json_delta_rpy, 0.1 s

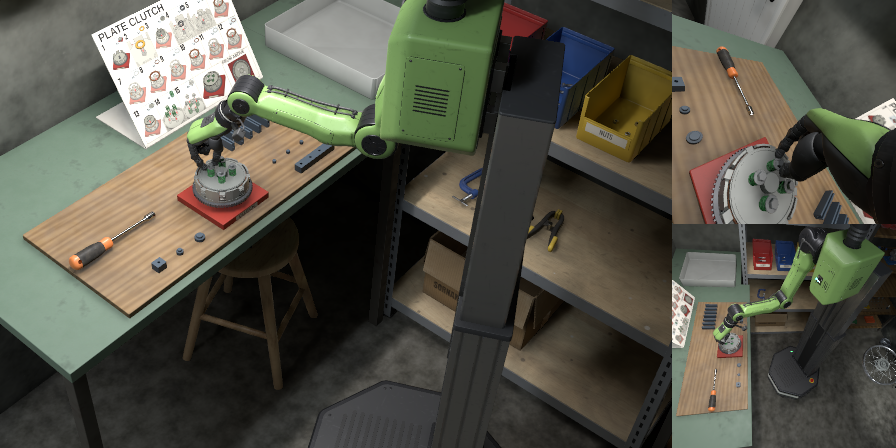R 543 -182 973, -5 -11 -99, 99 8 -6, 0, tips 6 38 124, 23 57 126, 7 45 76, -10 40 69. Base. Camera -66 1321 2317, 15 -71 -69, -97 -24 4

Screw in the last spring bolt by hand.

{"arm": {"thumb": {"thumb_x": 1.8, "thumb_y": 0.1, "thumb_z": -0.3}, "index": {"index_x": -0.9, "index_y": 0.6, "index_z": 0.3}}}
